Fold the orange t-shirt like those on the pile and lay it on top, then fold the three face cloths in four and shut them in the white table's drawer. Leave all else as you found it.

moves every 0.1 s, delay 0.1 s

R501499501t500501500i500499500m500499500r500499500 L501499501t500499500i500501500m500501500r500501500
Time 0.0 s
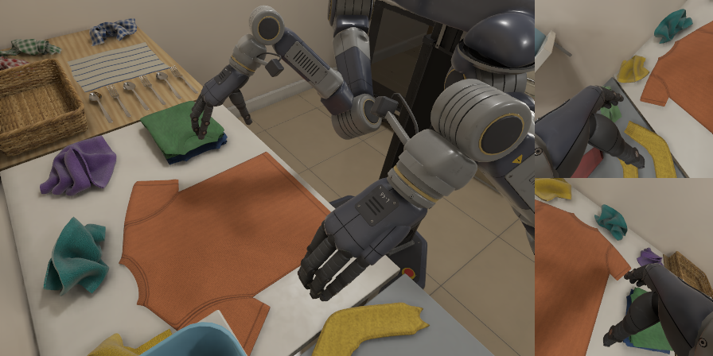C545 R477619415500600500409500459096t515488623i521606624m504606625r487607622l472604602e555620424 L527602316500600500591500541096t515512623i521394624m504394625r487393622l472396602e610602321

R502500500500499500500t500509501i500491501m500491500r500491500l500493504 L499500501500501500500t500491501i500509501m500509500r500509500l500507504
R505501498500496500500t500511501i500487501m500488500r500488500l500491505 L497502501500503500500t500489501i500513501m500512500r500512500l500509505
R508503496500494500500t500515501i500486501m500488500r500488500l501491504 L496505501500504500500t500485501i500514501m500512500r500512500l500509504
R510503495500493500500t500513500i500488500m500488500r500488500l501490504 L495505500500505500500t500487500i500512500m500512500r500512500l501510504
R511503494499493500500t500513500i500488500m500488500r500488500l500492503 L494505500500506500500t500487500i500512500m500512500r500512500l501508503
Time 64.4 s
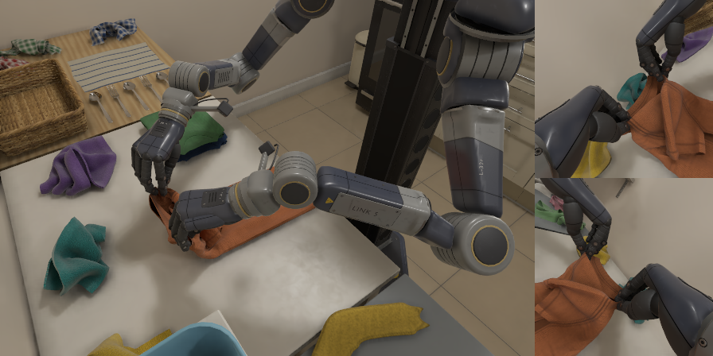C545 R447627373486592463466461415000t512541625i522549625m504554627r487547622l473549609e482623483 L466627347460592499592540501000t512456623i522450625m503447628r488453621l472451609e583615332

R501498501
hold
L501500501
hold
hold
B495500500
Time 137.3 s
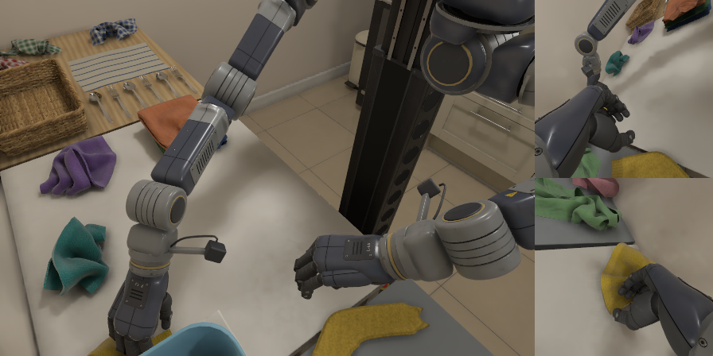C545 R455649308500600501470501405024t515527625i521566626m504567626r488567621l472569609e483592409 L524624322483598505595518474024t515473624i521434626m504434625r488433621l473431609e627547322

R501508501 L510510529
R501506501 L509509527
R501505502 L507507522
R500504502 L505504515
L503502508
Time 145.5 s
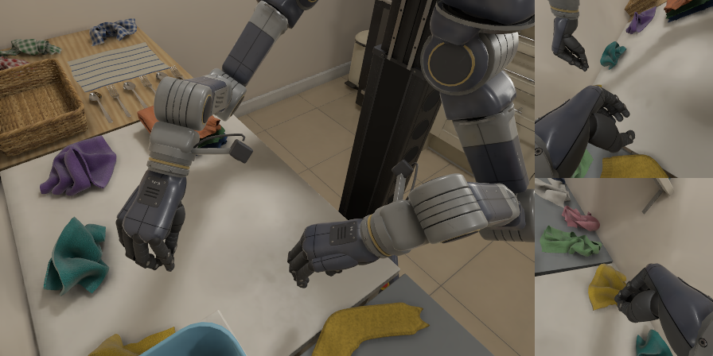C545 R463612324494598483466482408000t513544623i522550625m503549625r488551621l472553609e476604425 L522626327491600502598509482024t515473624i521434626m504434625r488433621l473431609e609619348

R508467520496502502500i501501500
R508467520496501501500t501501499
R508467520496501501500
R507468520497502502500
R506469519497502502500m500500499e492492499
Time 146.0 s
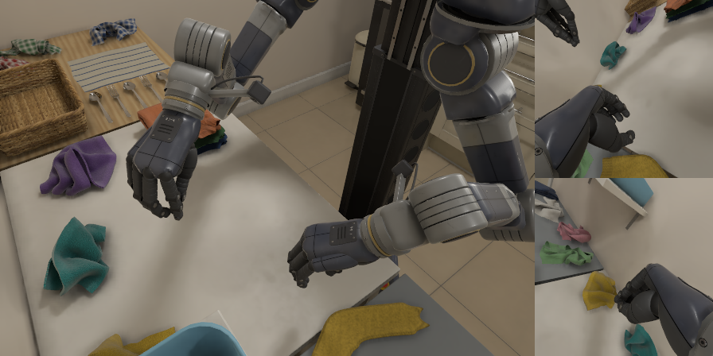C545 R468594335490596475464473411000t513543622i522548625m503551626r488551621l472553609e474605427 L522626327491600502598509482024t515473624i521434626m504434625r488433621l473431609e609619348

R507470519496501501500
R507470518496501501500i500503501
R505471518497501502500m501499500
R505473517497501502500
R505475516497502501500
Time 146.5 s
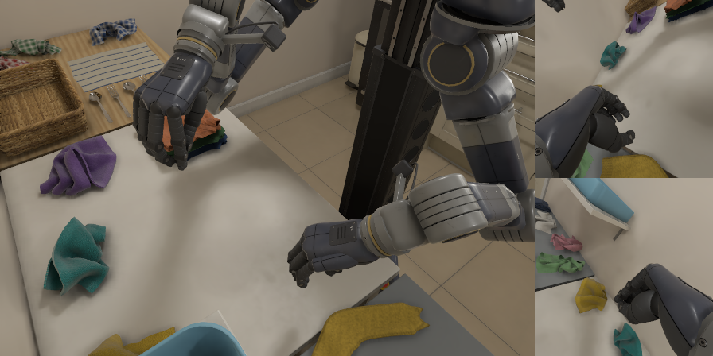C545 R471578344486594469463466414000t513543622i522550626m503551625r488551621l472553609e471601426 L522626327491600502598509482024t515473624i521434626m504434625r488433621l473431609e609619348

R504476516497502501500
R504478515498501501500
R504480513498501501500m500498499
R504481512498501501500
R503483511498501501500
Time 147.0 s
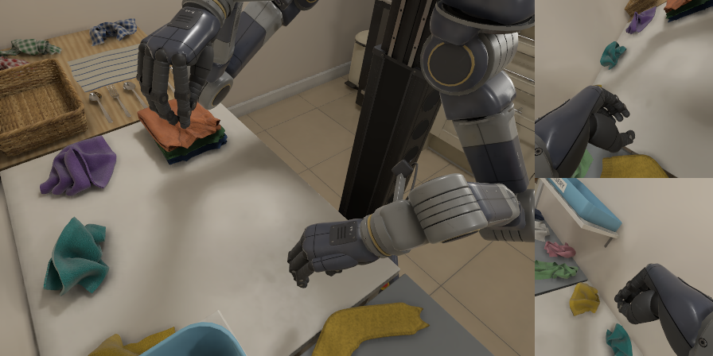C545 R473566351483592465461461417000t513543622i522550626m503550626r488551621l472553609e469596424 L522626327491600502598509482024t515473624i521434626m504434625r488433621l473431609e609619348

R502486510498500501500
R502488508
R501490507499501500500
R501494505i500501500
hold
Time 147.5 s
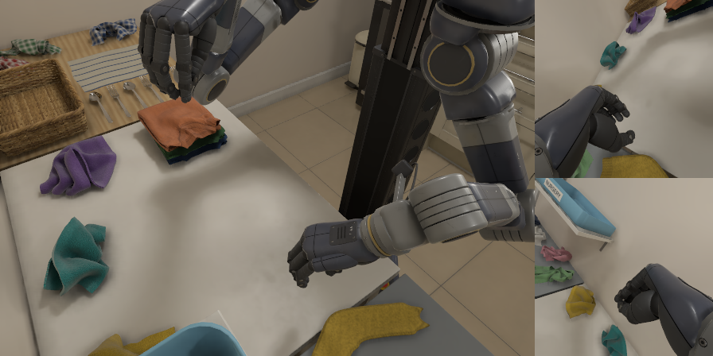C545 R474559355482591463461459418000t513543622i522550626m503550625r488551621l472553609e467591422 L522626327491600502598509482024t515473624i521434626m504434625r488433621l473431609e609619348

Rt502502500
Ri500501500
R500501501i501502501
R499507497500499500500t501495501i502510503m500505501r499506501l499506501
R498514494501499500500t501483501i501520502m499516501r500512501l499513501
R496519491502499499500t501474501i502527502m499520501r500523501l500521500
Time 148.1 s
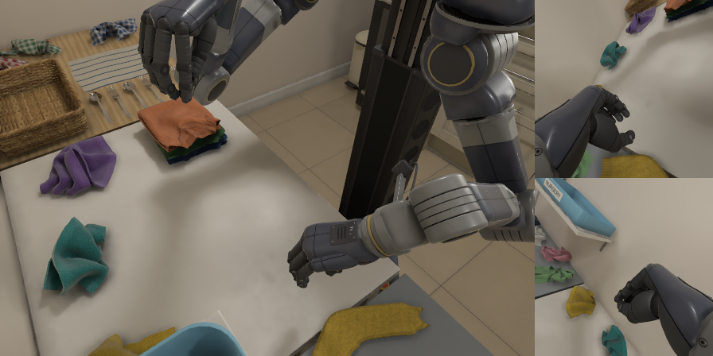C545 R474560354482591463461458418000t513542623i523551626m503551626r488552622l472554609e467592422 L522626327491600502598509482024t515473624i521434626m504434625r488433621l473431609e609619348

R496522489503499499500i500520500m501520500r501518500
R496525488503499499500i499511498m501512499r500512499e503512508
R495527487503499498500t500496500r500505499l501506499
R495530486503499498500i498500498
R495531485504498499500r500502500
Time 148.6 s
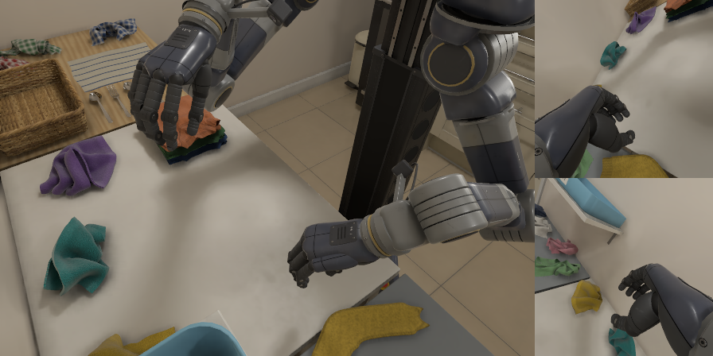C545 R471573347485593468462464415043t514517624i523576626m503574626r488574622l472575609e470599426 L522626327491600502598509482024t515473624i521434626m504434625r488433621l473431609e609619348

R494533483504498499500t500501500l500501500
R493534482504499498500
R493535482504498498500t501501501i499499500m501500500
R493536481504498498500
R493537481505498498500
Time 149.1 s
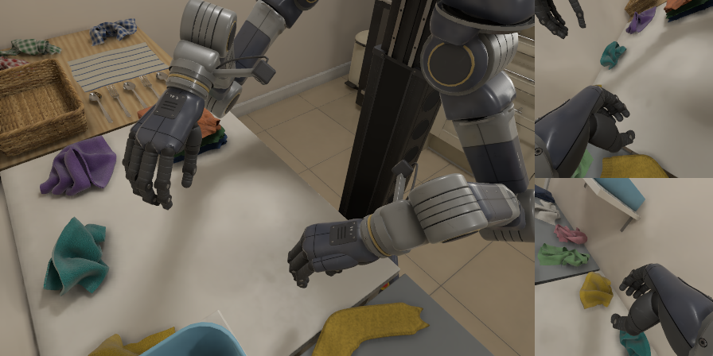C545 R468592337489596475464473411043t514518624i521576625m504575625r488576622l473578609e473605428 L522626327491600502598509482024t515473624i521434626m504434625r488433621l473431609e609619348

R493537480505498498500t500501500
R493537479505498498500
R492537480505498498500
R492536479504498498500
R491535479504499498500e501492489
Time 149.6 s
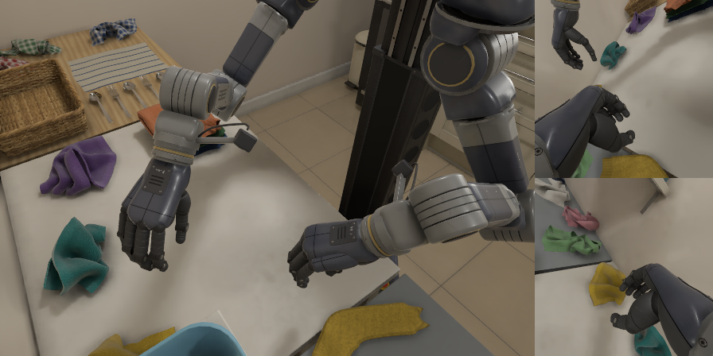C545 R463614326494599485466484407041t515519625i521575625m504575625r488576622l473578609e476606426 L522626327491600502598509482024t515473624i521434626m504434625r488433621l473431609e609619348

R491534477504499499500e501488486
R490534476503500499500
R491533477503500499500
R492531479503499499500
R493527483503499499500
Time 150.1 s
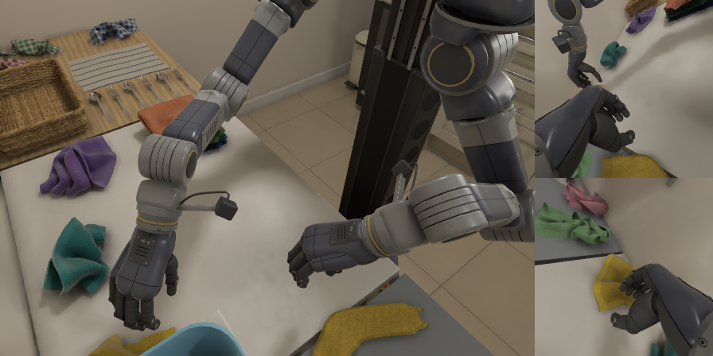C545 R458634313498600494467493406041t515519625i521575625m504575625r488576622l473578609e478599417 L522626327491600502598509482024t515473624i521434626m504434625r488433621l473431609e609619348

R495522488503500499500
R498517494
R500514499500500500500
R500513501500500500500
R500511501
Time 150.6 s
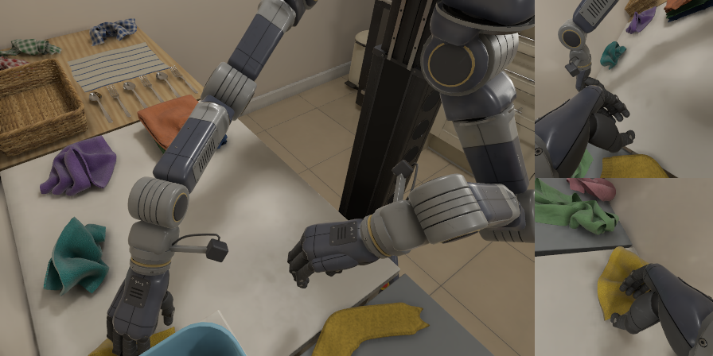C545 R456647307499600499468499405041t515519625i521575625m504575625r488576622l473578609e483593409 L522626327491600502598509482024t515473624i521434626m504434625r488433621l473431609e609619348

R501509501
R501508501
R501506502
R500504502
R500503502
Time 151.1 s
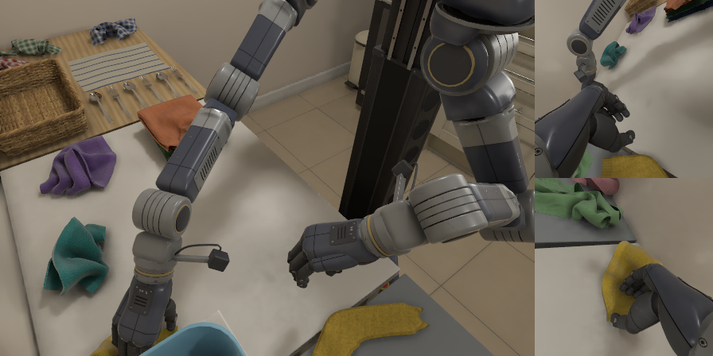C545 R456652307499600499468499405041t515519625i521575625m504575625r488576622l473578609e484592408 L522626327491600502598509482024t515473624i521434626m504434625r488433621l473431609e609619348

R500503502m500501500
Ri501500500
hold
hold
Rt500505500i500495500m500496500r500495500l500494500
hold
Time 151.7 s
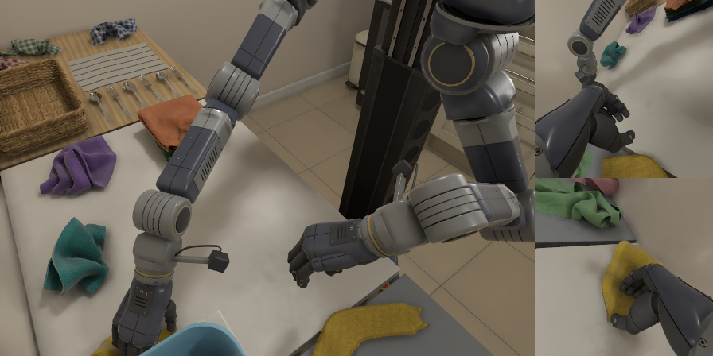C545 R456652307500600499468498405042t515518625i521575625m504575625r488576622l473578609e484592407 L522626327491600502598509482024t515473624i521434626m504434625r488433621l473431609e609619348

Rm500495500r500495500
Rt500505500i500495500m500495500r500495500l500495500
Rt500505500i500495500r500495500l500495500
Rt500506500i500495500m500496500r500495500l500495500
Rt500506500i500495500m500496500r500495500l500495500
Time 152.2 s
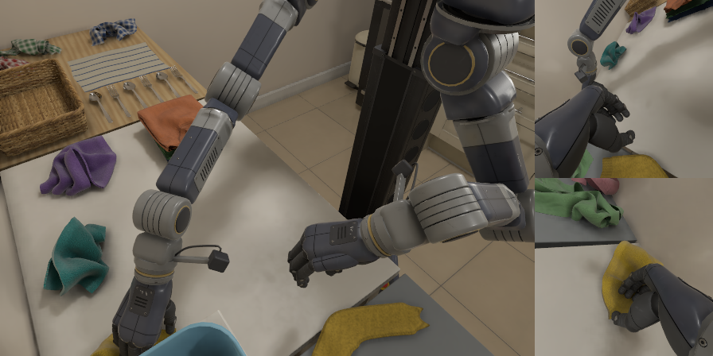C545 R456652307500600499468498405030t515523625i521568625m504568625r488567622l472568609e485592407 L523626327491600502598509482024t515473624i521434626m504434625r488433621l473431609e609619348

Rt500506499i500495500m500496500r500495500l500495500
Rt500507499i500495500m500496500r500495500l500495500
Rt500506500i500494500m500496501r500495500l500495500
Ri500494500m500496500r500495500l500495500
Rt501504500i500494500m500495500r500495500l500495500
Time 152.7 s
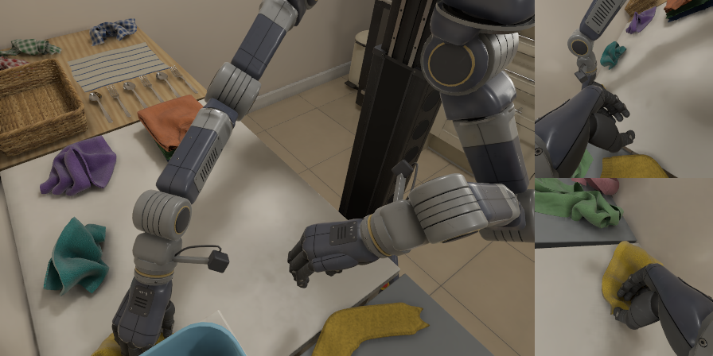C545 R456652307499600498468498405016t514530624i521561626m504562626r488560622l472561609e485592407 L522626327491600502598509482024t515473624i521434626m504434625r488433621l473431609e609619348

Rt501506500i500493500m500495500r500495500l500495500
Rt501507499i500493499m500495500r500495500l500495500
Rt500506500i500493499m500495500r500495500l500495500
Rt500506500i500493499m500495500r500494500l501495500
Rt500506500m500495500r500494500l501495500
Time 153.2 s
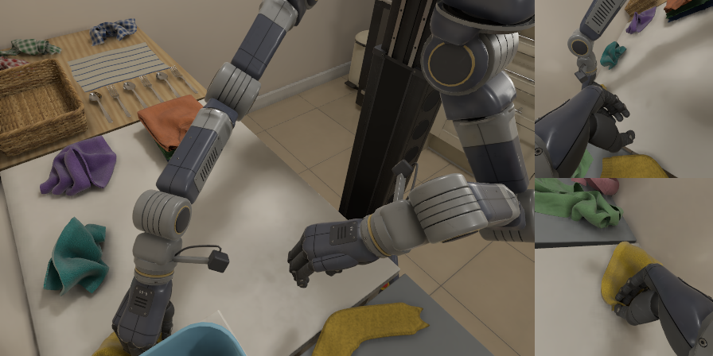C545 R456652307499600498468498405004t515535625i521553626m504555625r488552622l472553609e484592407 L522626327491600502598509482024t515473624i521434626m504434625r488433621l473431609e609619348

Ri500494498m500495499
Rt500503499i499497499m500494500
Rt500505499i499496499m500496500
Rt502523492i498488495m500495497
Rt505539481i497479490m500492494
Rt507550470i497472485m501488492
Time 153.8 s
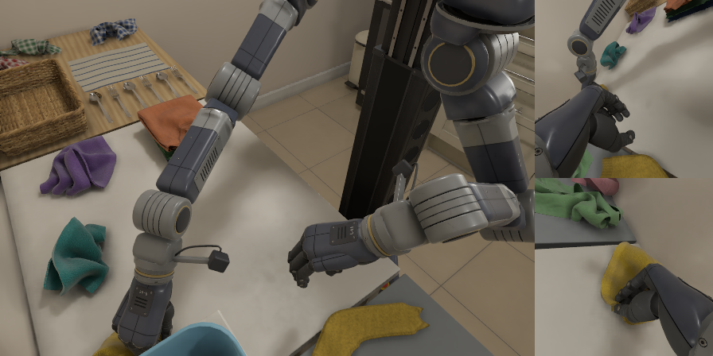C545 R456652306499600498468498405001t515535626i521552626m504550626r488547622l473549609e485592407 L523626327491600502598509482024t515473624i521434626m504434625r488433621l473431609e609619348

hold
Rt508546472i496473486
hold
Rt509546472i496473485
Rm504487493
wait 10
R500504503
hold
hold
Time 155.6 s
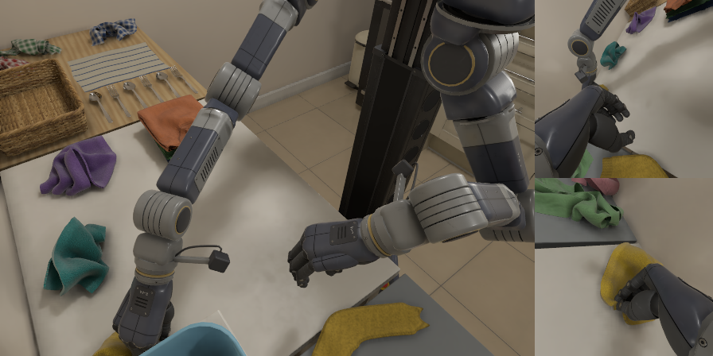C545 R456652307499600498468498405000t513541625i522550626m501551625r488547622l473549609e485592407 L523626327491600502598509482024t515473624i521434626m504434625r488433621l473431609e609619348

hold
R500497506500500500500
R502490509
R502484511499500500500
R503480510498500501500
R503481510498500501500
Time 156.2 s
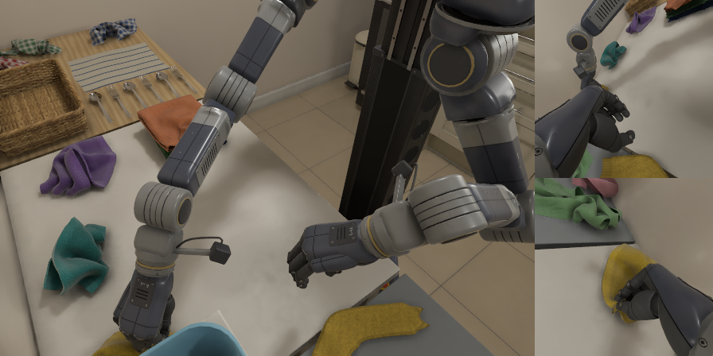C545 R456649309499600498468498405000t513541624i522550626m501551625r488547622l473549609e482596412 L522626327492600502598509482024t515473624i521434626m504434625r488433621l473431609e609619348

R503484508
R501490505499500500500
hold
hold
hold
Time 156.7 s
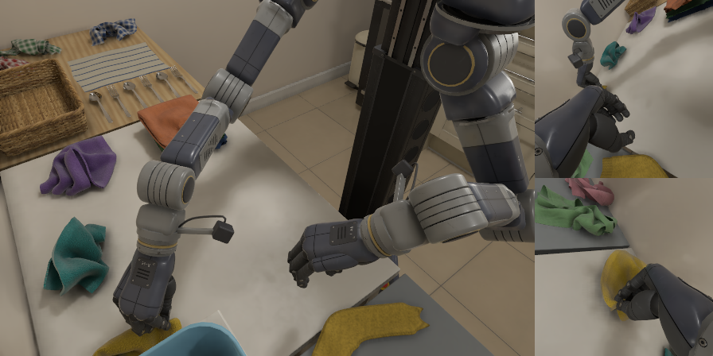C545 R457643312498600495468495405000t513541624i522550626m501551625r488547622l473549609e480600416 L522626327491600502598509482024t515473624i521434626m504434625r488433621l473431609e609619348

R501499501
hold
hold
R501499501
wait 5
R501496502
R501493503 L501498501500501501500
R502491505499501500500 L501498502500502501500
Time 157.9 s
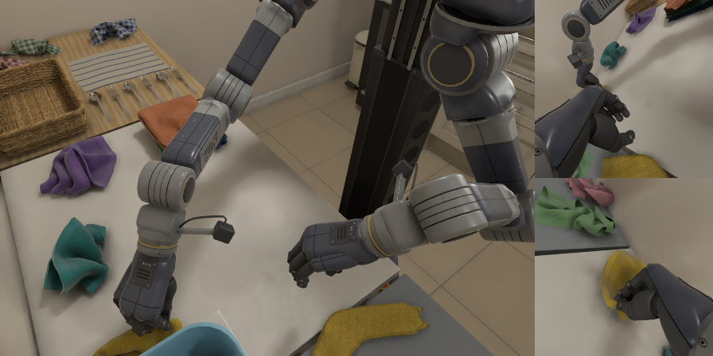C545 R458642312498600495468495405000t513541624i522550626m501551625r488547622l473549609e480600416 L522626327491600502598509482024t515473624i521434626m504434625r488433621l473431609e609619348

R502489506498501501500 L501498502500502501500
R503486507498500501500 L501497501500502501500
R503484508498500500500 L501497501501502502500
R503481508498501501500e494502507 L501497501501503502500
R504479509497501501500 L502496501500503502500
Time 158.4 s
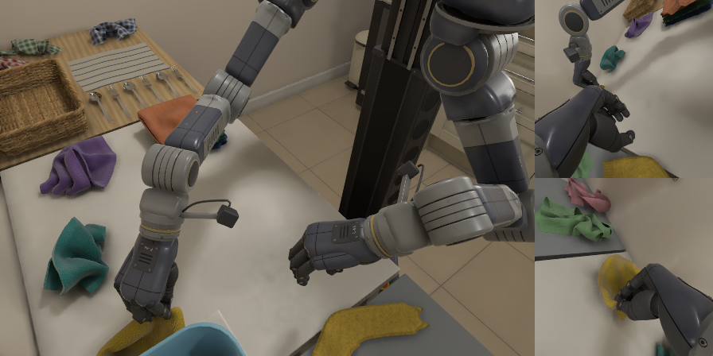C545 R459635314497600492468492406000t513541624i522550626m501551625r488547622l473549609e479602419 L523625327489599503597511478024t515473624i521434626m504434625r488433621l473431609e609619348

R505477510497501501500 L502496502500503502500
R505475511497501501500 L501496502501503503500
R505473512497500501500 L501495502501504503500
R505472513497500501500 L502495502501504503500
R506471514497501501500 L502496501500504503500
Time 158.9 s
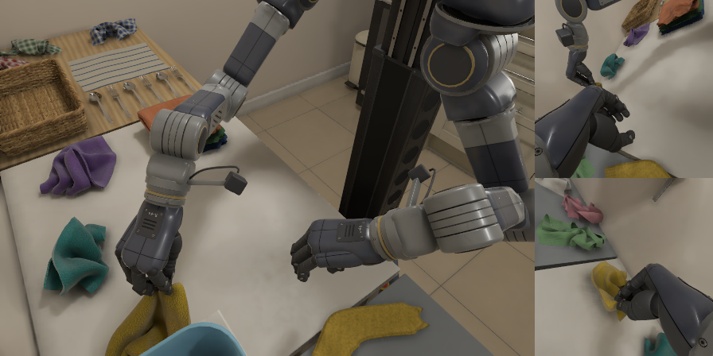C545 R461623319495599487467486407000t513541624i522550626m501551625r488547622l473549609e477604423 L523623328485599505595516472024t515473624i521434626m504434625r488433621l473431609e609619348

R506470515496501501500 L502496501500504503500
R506469515496501501500 L501495502501505503500
R506468515496502501500 L501495502502504503500
R506467516496502502500 L502496501502504504500
R507467517496502502500 L502496501502504505500
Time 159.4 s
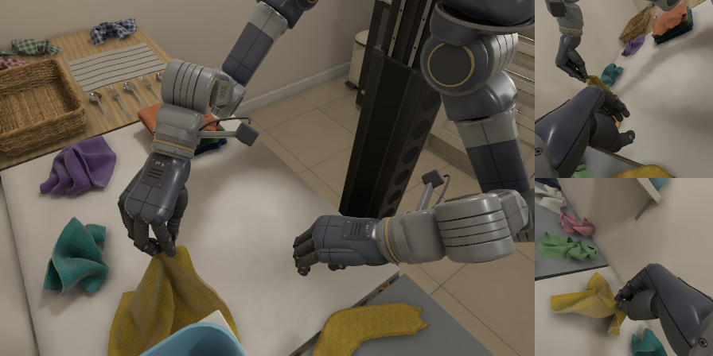C545 R464606326492598479465478409000t513542624i522550626m501551626r488547622l473549609e475605426 L524621328479597509591522465024t515473624i521434626m504434625r488433621l473431609e609618347

R507467517496502502500 L502496502502504504500
R507468517496501502500e493494501 L502496502502503504500
R506469517496501502500 L501496501501503504500
R506469517496502501500 L501496501501503504500
R507471516496502501500 L502496501502503504500
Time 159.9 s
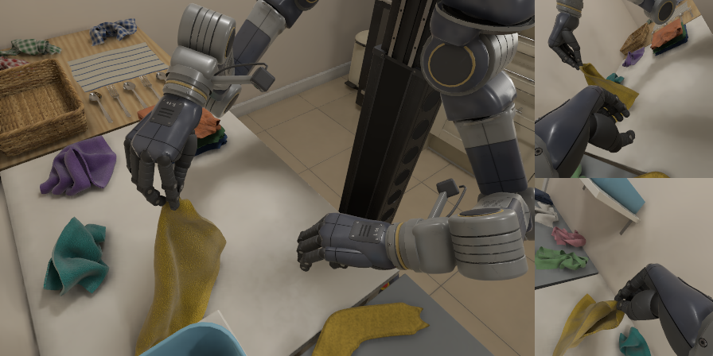C545 R468588335487595472463469412000t513542624i522550626m501551626r488547622l473549609e473603426 L524619328472595513586531460024t515473624i521434626m504434625r488433621l473431609e609619349

R507472516496501501500 L502497501502503504500
R506474515497501501500 L501497502502503503500
R505476515497501502500 L501497502501503503500
R505478513497501502500 L501498501501503503500
R504480512498501501500 L501498501501502502500
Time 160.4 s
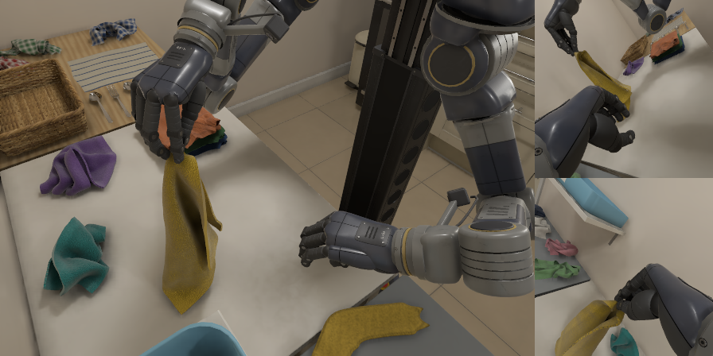C545 R471573342484593466462462416000t513542624i522550626m501551626r488547622l473549609e470599424 L525617328467592518581538456024t515473624i521434626m504434625r488433621l473431609e609619349

R504483510498501500500 L501498501501502502500
R503486509498501500500 L501498501
R502488508 L500498502501501501500
R502491507499501501500
R502495504 L501499501
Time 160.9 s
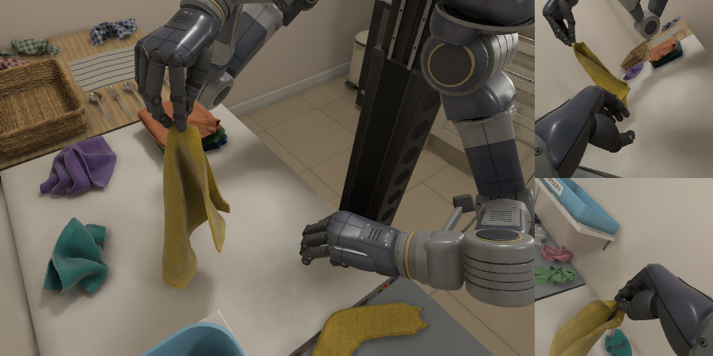C545 R472565347483591463461459418000t513542624i522550626m501551626r488547622l473549609e469595422 L525616328464591522578542454024t515473624i521434626m504434625r488433621l473431609e608619349

R501498502
hold
hold
hold
hold
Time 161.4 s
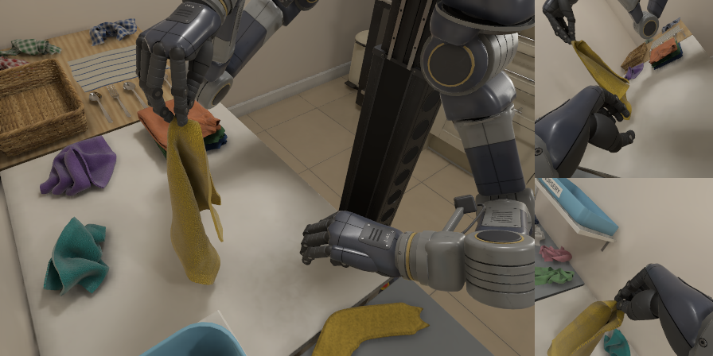C545 R473564348482591463461458418000t513542624i522550626m501551626r488547622l473549609e469594422 L525616328464591522578542454024t515473624i521434626m504434625r488433621l473431609e608619349

R500499502
hold
R499499502
hold
hold
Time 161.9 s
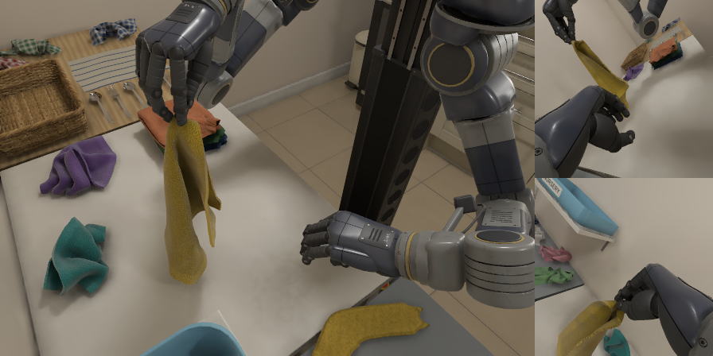C545 R472564348482591463461458418000t513542624i522550626m501551626r488547622l473549609e469594422 L525616328464591522578542454024t515473624i521434626m504434625r488433621l473431609e608619349

hold
hold
hold
hold
hold
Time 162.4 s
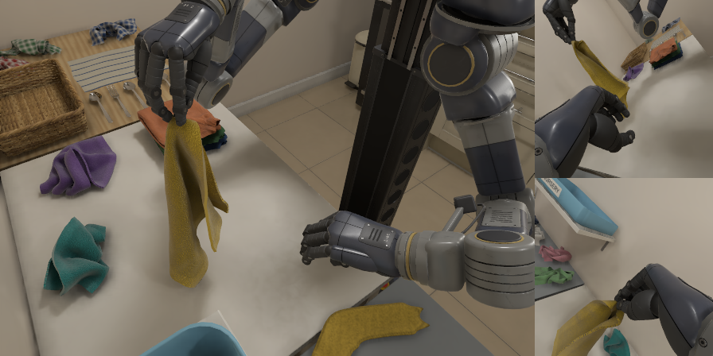C545 R472564348482591463461458418000t513542624i522550626m501551626r488547622l473549609e469594422 L525616328464591522578542454024t515473624i521434626m504434625r488433621l473431609e608619349

hold
hold
hold
hold
hold
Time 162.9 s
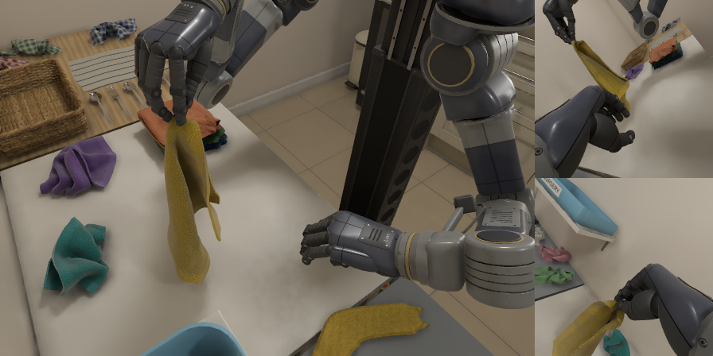C545 R472564348482591463461458418000t513542624i522550626m501551626r488547622l473549609e469594422 L525616328464591522578542454024t515473624i521434626m504434625r488433621l473431609e608619349

hold
hold
hold
L499498500501500500500t500505500i500495500m500494501r500495500l500496500
L497497499502499498500
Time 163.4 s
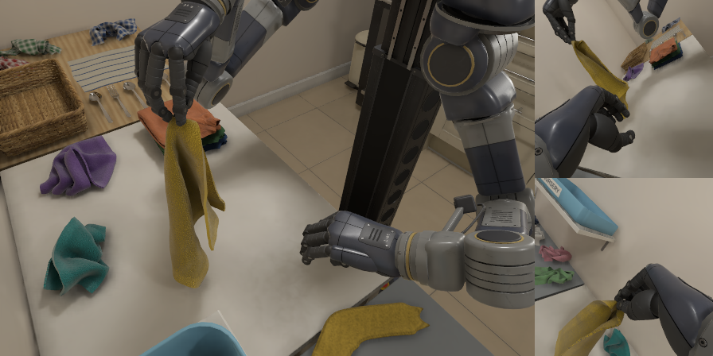C545 R472564348482591463461458418000t513542624i522550626m501551626r488547622l473549609e469594422 L525616328464591522578542454024t515473624i521434626m504434625r488433621l473431609e608619349

L496496498504498497500m500495500
L495496497505498496500
L494495496505497496500
L493494495506497495500e501490484
L493494495507497494500e500488482
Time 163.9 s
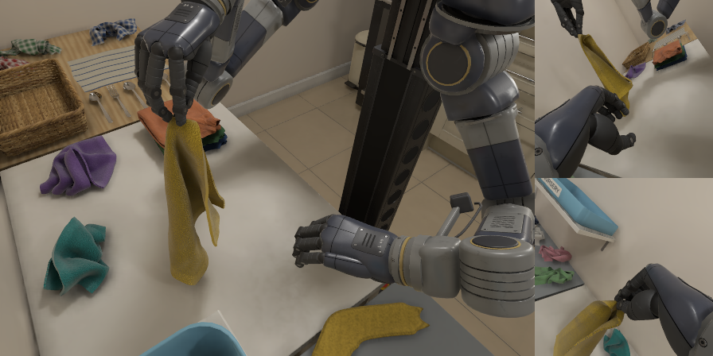C545 R472564348482591463461458418000t513542624i522550626m501551626r488547622l473549609e469594422 L523614326469591528582541460034t514478624i521429626m504428625r488429621l473427609e608617343

L492494495508496494500e497490483
R501500502 L490493495508495494500e495491483
L489494494508496493500e494490482
L489495494509496493500e493489482
L489495494510495492500
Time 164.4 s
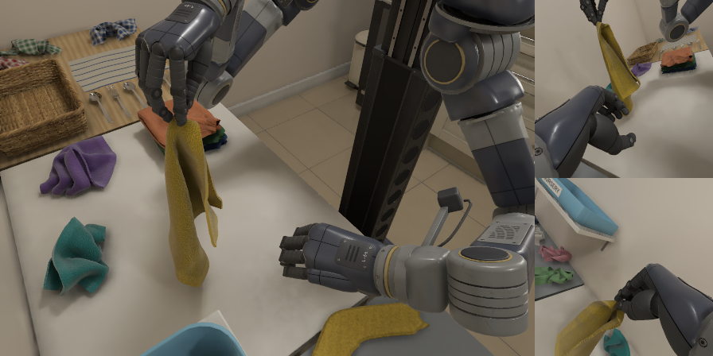C545 R472564348482591463461458418000t513542624i522550626m501551626r488547622l473549609e469594422 L518611323478589539589535472034t514478624i521429626m504428625r488428621l473427609e606611333

L488495494510495492500
L487496494510495492500
L486497494511494491500
L486498494511494491500
L486499494511495493500
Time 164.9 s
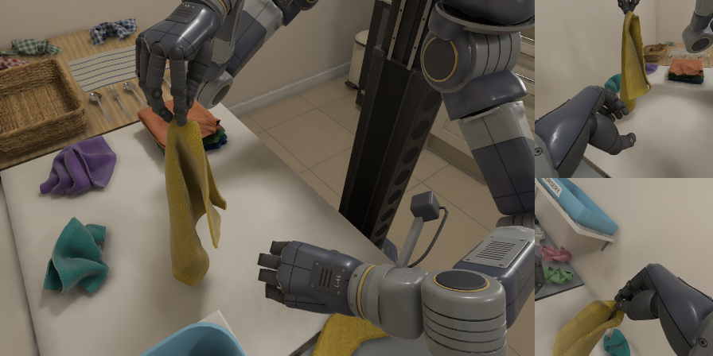C545 R472564348482591463461458418000t513542624i522550626m501551626r488547622l473549609e469594422 L511609320487582555596524487034t514478624i521429626m504428625r488428621l473427609e601605324

L486500495512495494500
L485500497512494496500
L484500500512493497500
L484502502512493497500e492501498
L483502504512494498500
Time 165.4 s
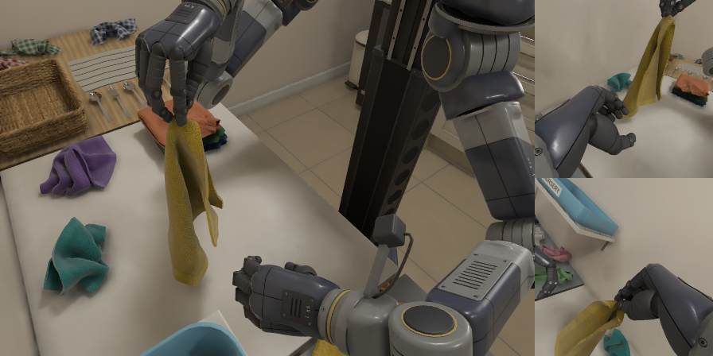C545 R472564348482591463461458418000t513542624i522550626m501551626r488547622l473549609e469594422 L503609317488569572599514502034t514478624i521429626m504428625r488428621l473427609e594604321

L483502506511494498500
L483502508511495498500
L483502508510495498500
L484502508509495498500
L486503508508496498500
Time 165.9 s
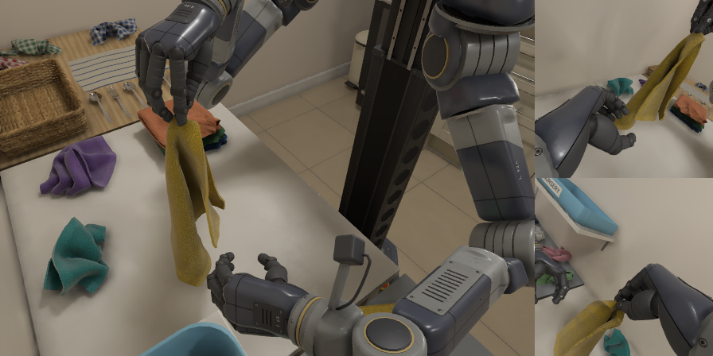C545 R472564348482591463461458418000t513542624i522550626m501551626r488547622l473549609e469594422 L493610321483552584599508515034t514478624i521429626m504428625r488428621l473427609e590606321

L487503509508496498500
L488502508507496498500
L489502507506497499500
L491502506505497499500
L493501505504498499500
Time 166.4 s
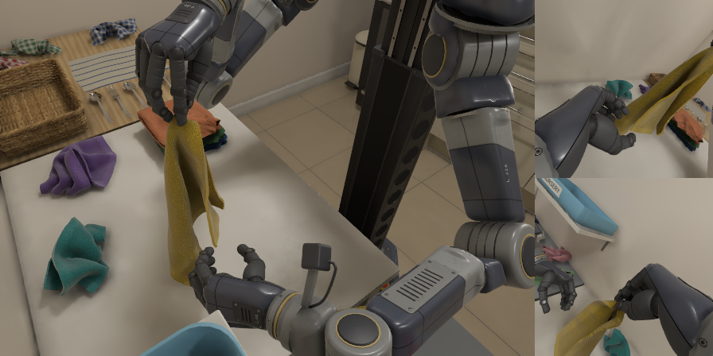C545 R472564348482591463461458418000t513542624i522550626m501551626r488547622l473549609e469594422 L485611324479540589597502523034t514478624i521429626m504428625r488428621l473427609e586609323

hold
hold
hold
hold
hold
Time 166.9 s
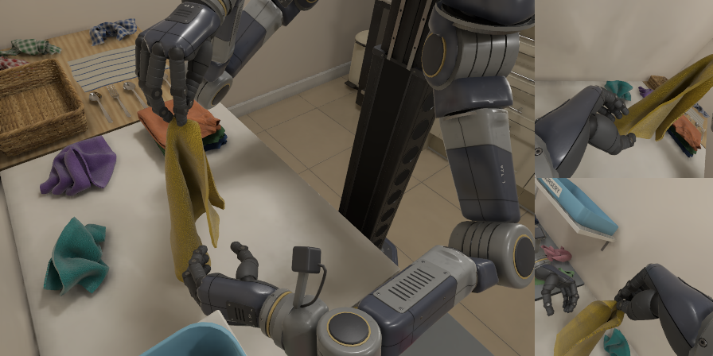C545 R472564348482591463461458418000t513542624i522550626m501551626r488547622l473549609e469594422 L483611325477537590597500524034t514478624i521429626m504428625r488428621l473427609e586610324

hold
hold
hold
L499502505
L498504508e501501501
L497506513e501503503
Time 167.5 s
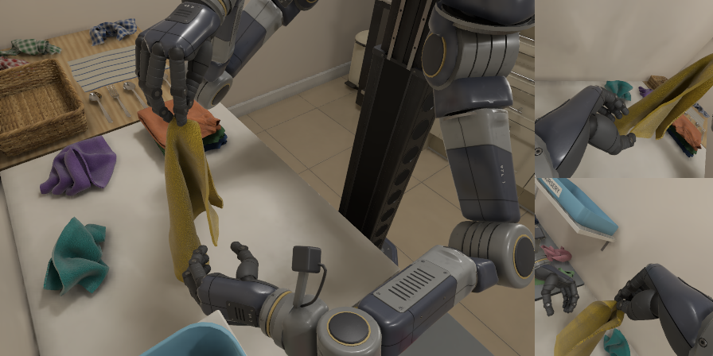C545 R472564348482591463461458418000t513542624i522550626m501551626r488547622l473549609e469594422 L483612326477537590597500524034t514478624i521429626m504428625r488428621l473427609e586610324

L496508515e500506506
L495511518e499507508
L494512519
L494511518
L495510517
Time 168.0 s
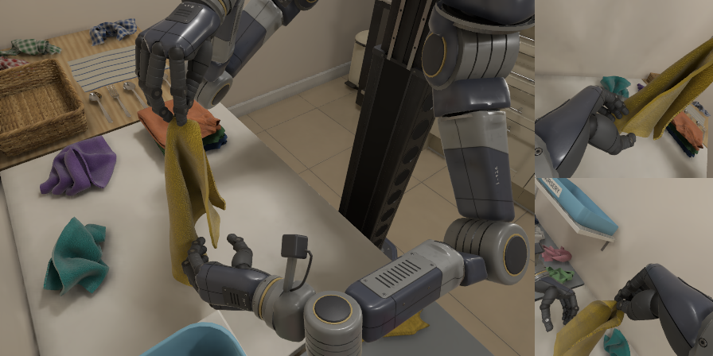C545 R472564348482591463461458418000t513542624i522550626m501551626r488547622l473549609e469594422 L480617334477537590597500524034t514478624i521429626m504428625r488428621l473427609e586613328

L497507514
L498504510
L499502505
hold
hold
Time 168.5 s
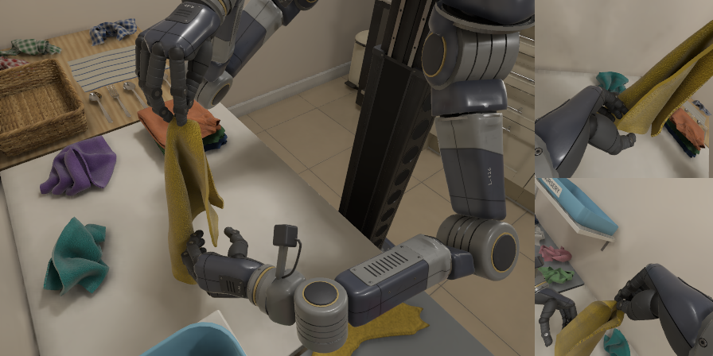C545 R472564348482591463461458418000t513542624i522550626m501551626r488547622l473549609e469594422 L479621340477537590597500524034t514478624i521429626m504428625r488428621l473427609e585616331

hold
hold
hold
hold
hold
Lt501495500i500505500m500503500r500503500l499504500
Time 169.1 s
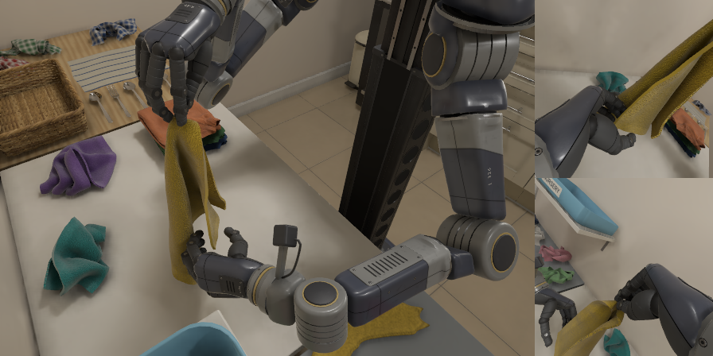C545 R472564348482591463461458418000t513542624i522550626m501551626r488547622l473549609e469594422 L479621340477537590597500524034t514478624i521429626m504428625r488428621l473427609e585616331

Lt501494500i500506500m500505500r500504500l499505500
Lt500494500i500506500r500504500l500505500
Lt500495500i500507500m500505500r500504500l500505500
Lt500496500i500507500m500505500r500504500l500505500
Lt500496500i500507500m500505500r500504500l500505500
